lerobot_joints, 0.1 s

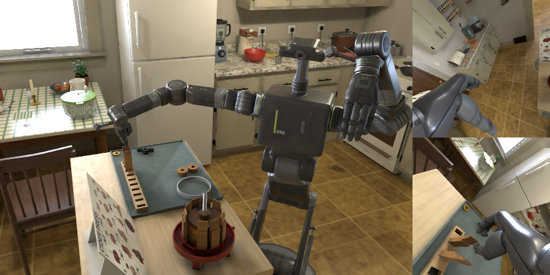R joints 117 84 -128 59 67 -105 102, 224 -748 161, -18 18 -97, -71 -70 0, 22, tips 15 28 124, 23 65 125, 7 65 125, -10 41 66, -22 39 60. L joints 118 23 -52 57 63 -112 25, 530 213 590, 0 0 -100, -100 0 0, 96, tips 15 12 123, 21 -106 124, 4 -106 125, -13 -107 122, -28 -104 102. Torso joints 362. Base. Camera 1484 210 999, -82 -35 -46, -40 91 3
{"right_j1.pos": 116.6, "right_j2.pos": 83.8, "right_j3.pos": -128.3, "right_j4.pos": 59.1, "right_j5.pos": 67.1, "right_j6.pos": -105.3, "right_j7.pos": 102.3, "right_grip.pos": 23, "right_thumb_x.pos": 15.1, "right_thumb_y.pos": 27.9, "right_thumb_z.pos": 124.4, "right_index_x.pos": 23.2, "right_index_y.pos": 64.8, "right_index_z.pos": 125.1, "right_middle_x.pos": 6.6, "right_middle_y.pos": 65.2, "right_middle_z.pos": 124.9, "right_ring_x.pos": -10.1, "right_ring_y.pos": 40.7, "right_ring_z.pos": 65.7, "right_little_x.pos": -21.7, "right_little_y.pos": 38.8, "right_little_z.pos": 59.5, "left_j1.pos": 118.0, "left_j2.pos": 23.0, "left_j3.pos": -52.4, "left_j4.pos": 56.6, "left_j5.pos": 62.6, "left_j6.pos": -112.3, "left_j7.pos": 25.5, "left_grip.pos": 100, "left_thumb_x.pos": 15.0, "left_thumb_y.pos": 12.0, "left_thumb_z.pos": 123.1, "left_index_x.pos": 21.1, "left_index_y.pos": -105.6, "left_index_z.pos": 124.2, "left_middle_x.pos": 4.0, "left_middle_y.pos": -106.2, "left_middle_z.pos": 125.3, "left_ring_x.pos": -12.5, "left_ring_y.pos": -106.9, "left_ring_z.pos": 121.5, "left_little_x.pos": -28.1, "left_little_y.pos": -104.4, "left_little_z.pos": 102.2, "t1.pos": 361.6, "forward.pos": 0.0, "left.pos": 0.0, "turn_left.pos": 0.0}

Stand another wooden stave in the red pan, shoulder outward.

{"right_j1.pos": 114.9, "right_j2.pos": 83.2, "right_j3.pos": -128.7, "right_j4.pos": 58.7, "right_j5.pos": 68.6, "right_j6.pos": -103.8, "right_j7.pos": 103.1, "right_grip.pos": 18, "right_thumb_x.pos": 15.1, "right_thumb_y.pos": 32.9, "right_thumb_z.pos": 124.4, "right_index_x.pos": 23.2, "right_index_y.pos": 60.8, "right_index_z.pos": 125.1, "right_middle_x.pos": 6.6, "right_middle_y.pos": 61.2, "right_middle_z.pos": 124.9, "right_ring_x.pos": -10.2, "right_ring_y.pos": 40.8, "right_ring_z.pos": 65.8, "right_little_x.pos": -21.4, "right_little_y.pos": 38.7, "right_little_z.pos": 59.5, "left_j1.pos": 118.0, "left_j2.pos": 23.0, "left_j3.pos": -52.4, "left_j4.pos": 56.6, "left_j5.pos": 62.6, "left_j6.pos": -112.3, "left_j7.pos": 25.5, "left_grip.pos": 100, "left_thumb_x.pos": 15.0, "left_thumb_y.pos": 12.0, "left_thumb_z.pos": 123.1, "left_index_x.pos": 21.1, "left_index_y.pos": -105.6, "left_index_z.pos": 124.2, "left_middle_x.pos": 4.0, "left_middle_y.pos": -106.2, "left_middle_z.pos": 125.3, "left_ring_x.pos": -12.5, "left_ring_y.pos": -106.9, "left_ring_z.pos": 121.5, "left_little_x.pos": -28.1, "left_little_y.pos": -104.4, "left_little_z.pos": 102.2, "t1.pos": 361.6, "forward.pos": 0.0, "left.pos": 0.0, "turn_left.pos": 0.0}
